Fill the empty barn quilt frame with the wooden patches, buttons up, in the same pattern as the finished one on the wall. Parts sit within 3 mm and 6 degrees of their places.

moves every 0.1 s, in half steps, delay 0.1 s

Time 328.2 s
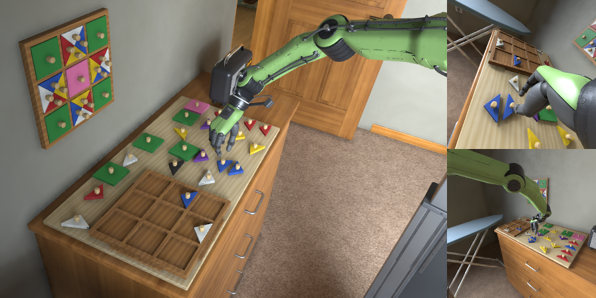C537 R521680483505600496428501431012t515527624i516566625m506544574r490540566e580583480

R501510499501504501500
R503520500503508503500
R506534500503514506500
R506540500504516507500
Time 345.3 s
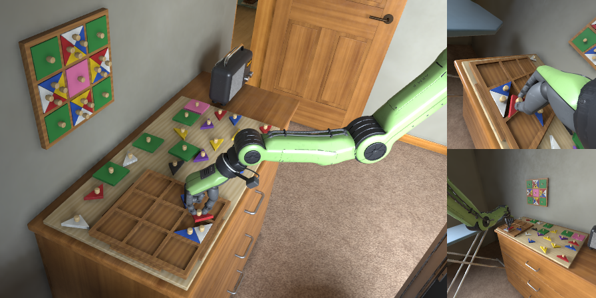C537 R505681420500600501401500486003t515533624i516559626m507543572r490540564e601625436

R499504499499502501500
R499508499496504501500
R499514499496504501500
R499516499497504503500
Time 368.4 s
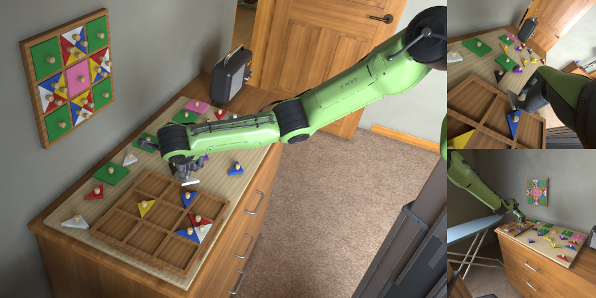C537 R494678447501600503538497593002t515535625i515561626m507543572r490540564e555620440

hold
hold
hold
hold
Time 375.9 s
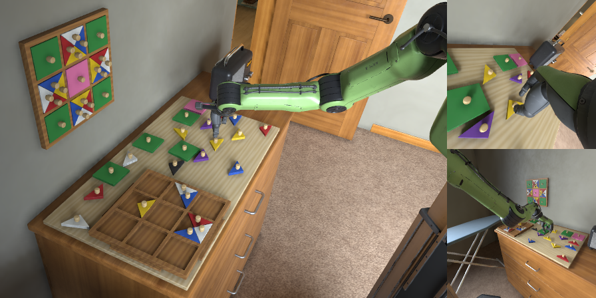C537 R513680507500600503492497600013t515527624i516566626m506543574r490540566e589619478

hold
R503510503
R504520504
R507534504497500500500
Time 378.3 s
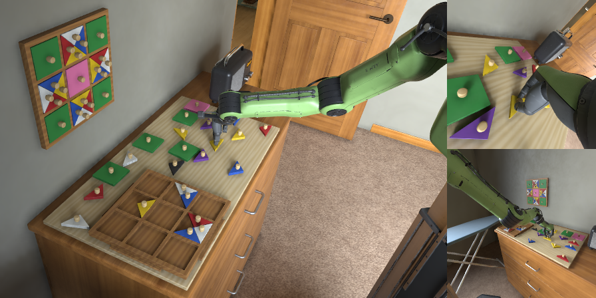C537 R515689509500600500491500600004t515532624i516558625m506543574r490540566e589621476

R500472497504500499500t500502500i500499500
R496450487506496497500
R490438473504490496500
R481452452499480493500m500500499
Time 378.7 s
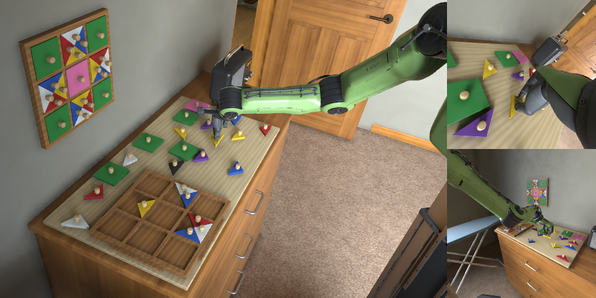C537 R514682508501600503489497599004t515532624i516559625m506543572r490540564e590620478

R472478432493470490500t500503499i500498499
R465494419490464490500
R464496418489464491500
R465496416490464493500i500498500
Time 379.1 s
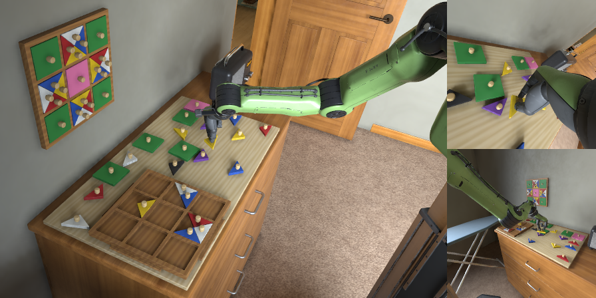C537 R509678494507600500468503595003t515533624i516558625m506544571r490540564e589621475

R468498416490464493500
R468498416490462496500
R465498416492462497500
R465500416492462497500
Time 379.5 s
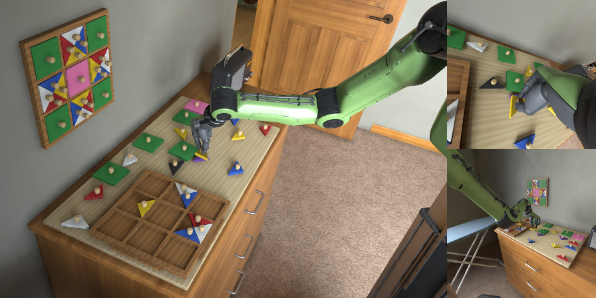C537 R503677477512599496445510583003t515533624i516559626m506543571r490540564e585625467

R467500415493464499500
R469500415493464499500
R469500415493462501500
R469502415494462503500
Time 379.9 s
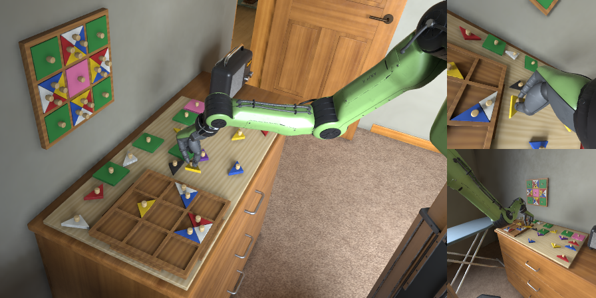C537 R496677460515599494425515565003t515533624i516559626m506543571r490540564e582627458

R468502416496462504500
R468500416496462504500
R469500415497462506500
R471502414497462506500
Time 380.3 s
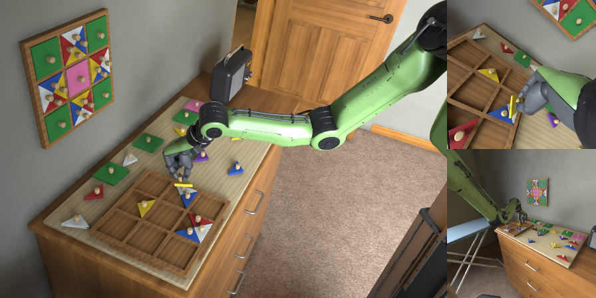C537 R490677443514599496410514542003t515533624i516559626m506543571r490540564e579629449

R471504414497462508500
R471504414499464510500
R471504414500464511500
R471502416500464511500
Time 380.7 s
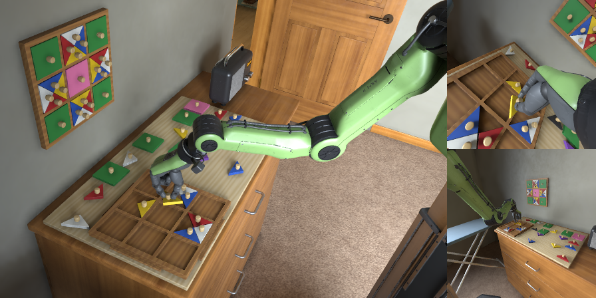C537 R484677426509600498402509517003t515533624i516559626m506543571r490540564e576629439

R475502421503466511500
R479504433501472510500
R485510448501478510500
R490514467500488506500
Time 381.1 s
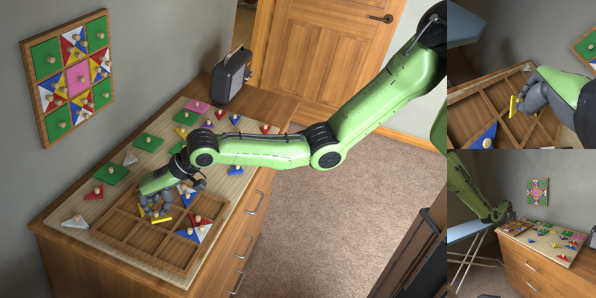C537 R478678411502600501400502495003t515533624i516559626m506543571r490540564e574629430

R496516484500494503500
R500512494
hold
R501502499
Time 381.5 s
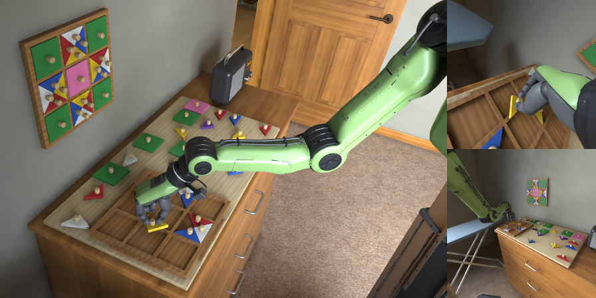C537 R477681408500600501400500490003t515533624i516559626m506543571r490540564e573628427

hold
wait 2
R499504499499502504500
R499508499497502506500
R500512500496502507500
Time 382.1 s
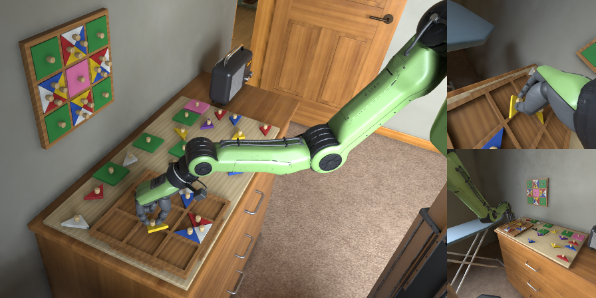C537 R477681408499600500400499490003t515533624i516559626m506543571r490540564e573628427

R499512499497500508500
R500516500499500504500
R500518500
R501518501
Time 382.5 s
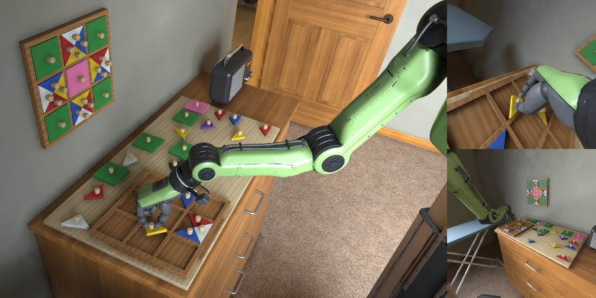C537 R477684408494600498401494491003t515533624i516559626m506543571r490540564e575629427

R501514501
R501508501
hold
hold
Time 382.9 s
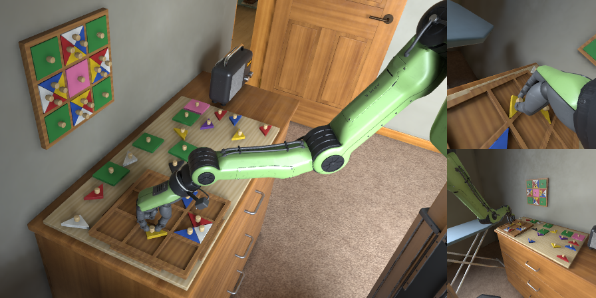C537 R477687408495600498401495491003t515533624i516559626m506543571r490540564e575629427

hold
hold
Rt500501500i500498500
R500498500t499500500i500499500
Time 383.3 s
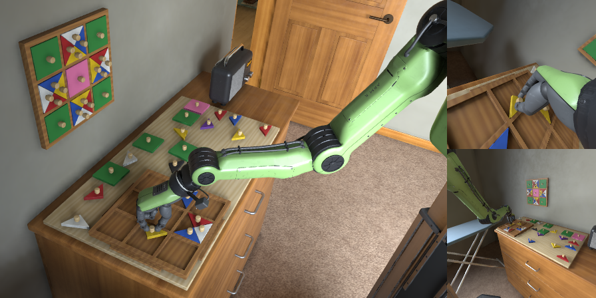C537 R477687408495600498401495491003t515533624i516559626m506543571r490540564e575629427

Rt500498500i500502500
R500496500t500497500i500503500
R500488500t500496500i499505500
R501480504500502500500t500496500i499507500m500500501r500500501
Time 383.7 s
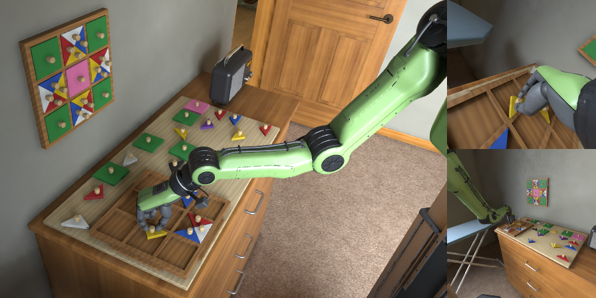C537 R477686408495600498401494491006t515531624i516560626m506544571r490540564e575629427

R511468520500506500500t500498500m500500502
R522464543500512497500r500500502
R536474565500520494500m500500502
R547490585499526493500
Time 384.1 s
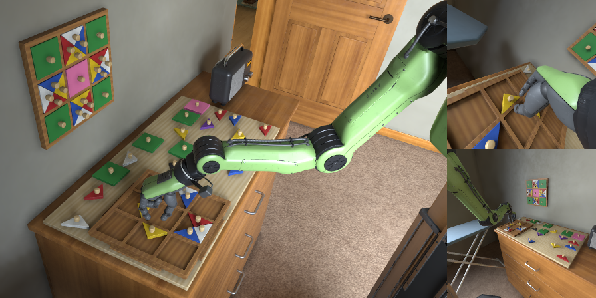C537 R480680414495600499400495497012t515528624i515566626m506544573r490540565e578631430

R553498594499530493500
R556500594500530494500
R556500591501528496500
R560500590503528497500
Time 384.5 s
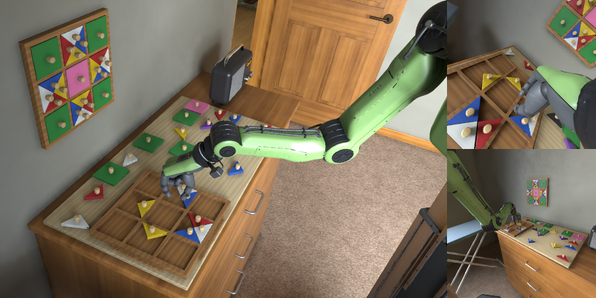C537 R491680432499600499402500518012t515528624i515566626m506544574r490540566e587634443

R563500590503528497500
R564500588503528497500
R566500587504528499500
R567500585503528500500
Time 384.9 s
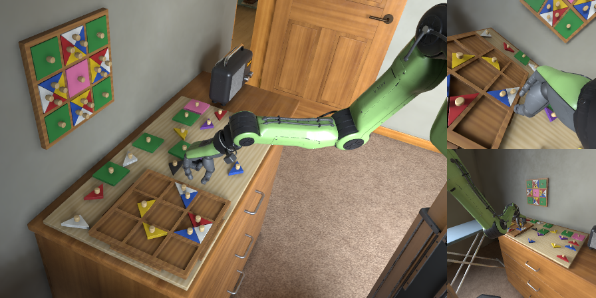C537 R504679450501600501407500537012t515528624i515566626m506544574r490540566e597633457

R572500581504528501500
R574500578503528503500
R574500573503526503500
R572500567503524503500
